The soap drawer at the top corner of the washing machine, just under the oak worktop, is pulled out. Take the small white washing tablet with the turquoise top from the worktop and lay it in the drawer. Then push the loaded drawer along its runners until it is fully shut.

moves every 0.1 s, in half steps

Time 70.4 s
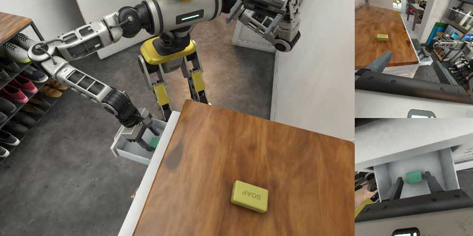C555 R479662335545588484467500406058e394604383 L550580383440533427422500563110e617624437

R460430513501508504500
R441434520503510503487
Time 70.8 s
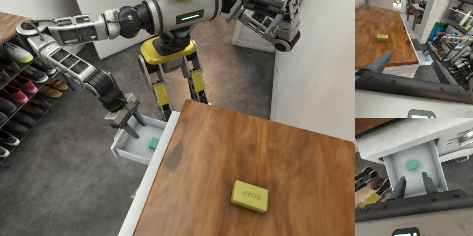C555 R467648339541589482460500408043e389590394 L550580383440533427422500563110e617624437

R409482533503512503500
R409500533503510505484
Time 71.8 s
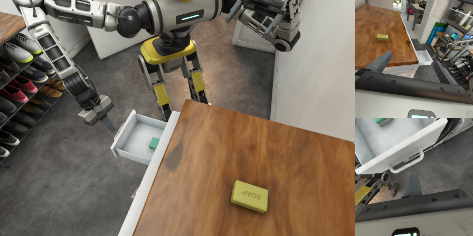C555 R439665349533592478444500417000e387574411 L550580383440533427422500563110e617624437

hold
hold
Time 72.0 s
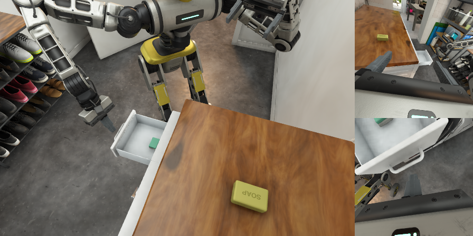C555 R439665349532592478444500417000e387574411 L550580384440533427422500563110e617624437

R506500499
R515500494
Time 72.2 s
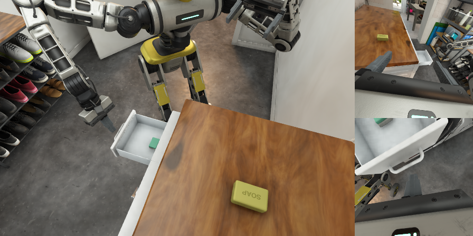C555 R439665349532592478444500417000e387574410 L550580384440533427422500563110e617624437

R532500489
R549498483
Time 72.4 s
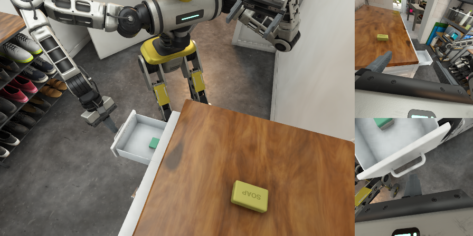C555 R442665348532592478444500417000e387576408 L550580384441533427422500563110e617624437

R565500479
R576500474
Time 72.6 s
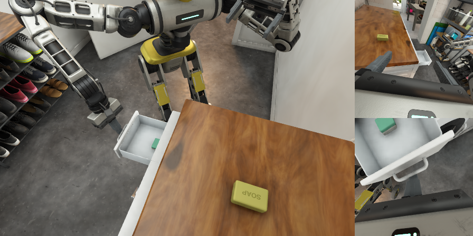C555 R449665345532592478444500417000e388579403 L550580384441533427422500563110e617624437

R582500473
R584498473
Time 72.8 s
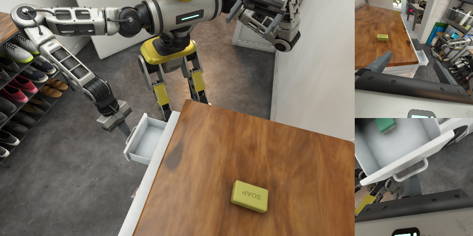C555 R458665342532592478444499417000e388586396 L550580384441533427422500563110e617624437

R584498473
R578498474
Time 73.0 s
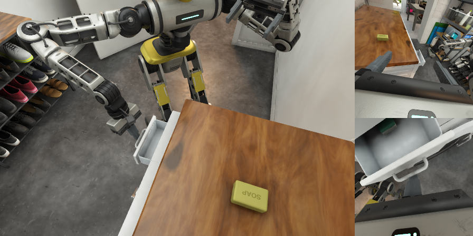C555 R466665339532592478444499417000e390595389 L550580384441533427422500563110e617624437

R565498479
R550498485
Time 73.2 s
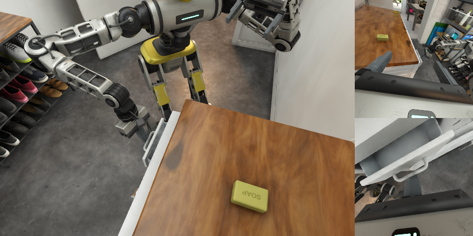C555 R473665337532592478444499417000e394603384 L550580383441533427422500563110e617624437

R536498488e522528472
R529498491
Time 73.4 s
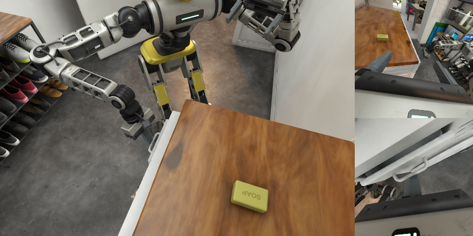C555 R477665336532592478444499417000e396607381 L550580383441533427422500563110e617624437

R525498492
R525498492
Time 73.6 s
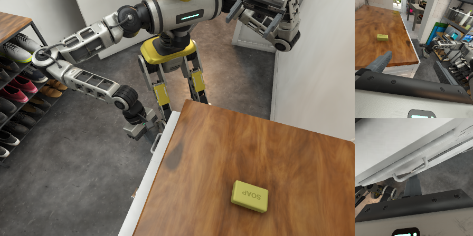C555 R479665335531592478444499417000e398608379 L550580384441533427422500563110e617624437

R527500492
R500500500500500500510
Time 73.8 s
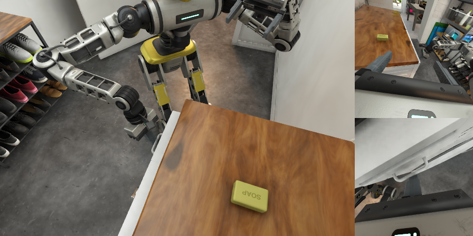C555 R479665335530593478444499417000e398609379 L550580384441533427422500563110e617624437

R502500500500500500505
R502500500
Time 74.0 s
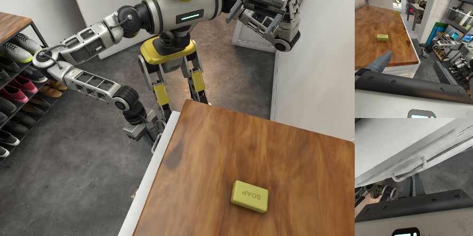C555 R479665335530593478443499418007e398609379 L550580383441533427422500563110e617624437

hold
hold
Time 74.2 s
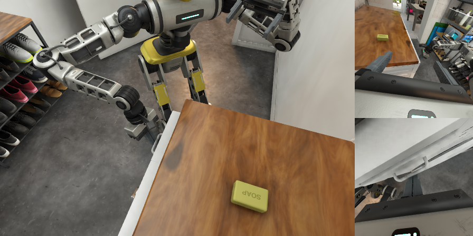C555 R479665335530593479444499417000e398609378 L550580384440533427422500563110e617624437

R490498502
R479494505500500498513
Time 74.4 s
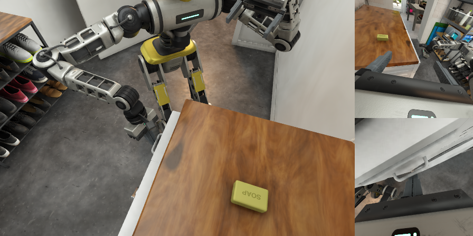C555 R479665335530593478444499417000e397608379 L550580383440533427422500563110e617624437

R458486514
R445478519500500500540
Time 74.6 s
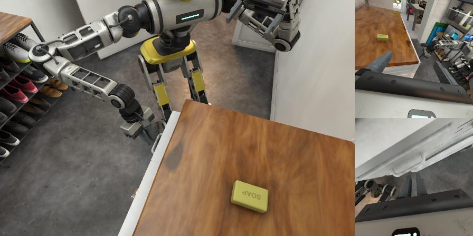C555 R476664336531593478444500417013e394604383 L550580384440533427422500563110e617624437

R439466522500500500540
R441458522500500500540
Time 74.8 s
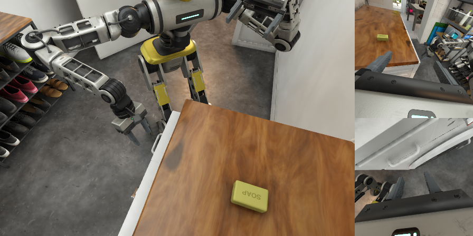C555 R470661338531593478444499417053e391596389 L550580384440533427422500563110e617624437

R445456519500500500540
R449458518500500500529
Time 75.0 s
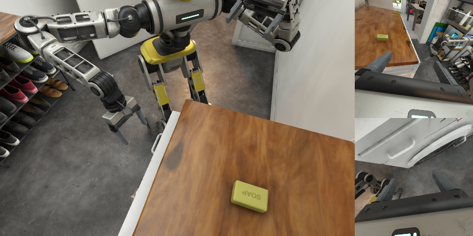C555 R462655341531593478444499417093e388588395 L550580384440533427422500563110e617624437

R462470513
R475480508
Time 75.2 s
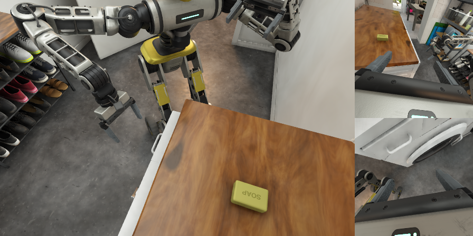C555 R457651343531592478444499417110e387583401 L550580384440533427422500563110e617624437

hold
R496498501
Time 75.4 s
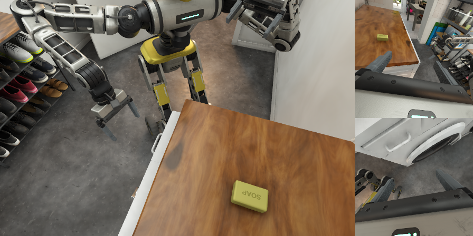C555 R456650343531593478444499417110e387582402 L550580384440533427422500563110e617624437

hold
R500500500
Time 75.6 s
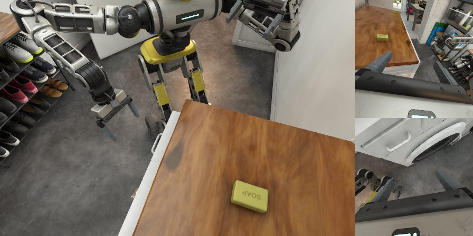C555 R456650343531593478444499417110e387582402 L550580384440533427422500563110e617624437

hold
hold
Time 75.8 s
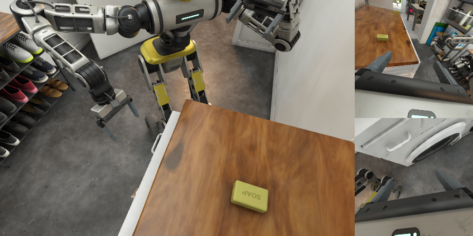C555 R456650343531593478444499417110e387582402 L550580384440533427422500563110e617624437

hold
hold
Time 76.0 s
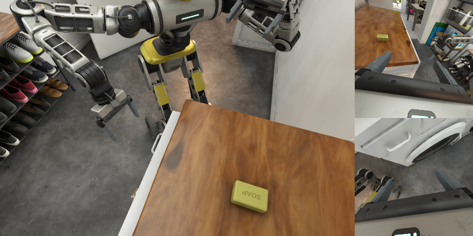C555 R456650343531593478444499417110e387582402 L550580384440533427422500563110e617624437

hold
hold
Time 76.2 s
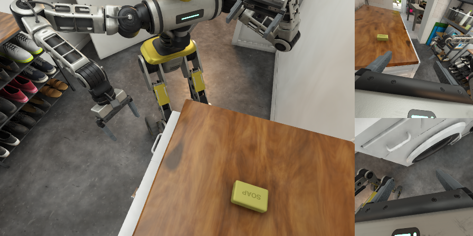C555 R456650343531593478444499417110e387582402 L550580384440533427422500563110e617624437

done
